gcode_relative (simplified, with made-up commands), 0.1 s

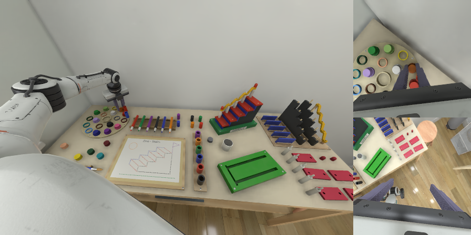R 329 -419 1107, 17 -4 -98, -26 -97 0, 128. L 511 670 780, 9 28 -96, 95 -32 0, 26. Base. Head 29 43. Camera 143 40 1277, 64 35 -68, 48 -88 0

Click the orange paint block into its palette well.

T2 G91 G1 X0.0 Y0.0 Z0.0 A0.0 B0.0 C0.0 S37.5
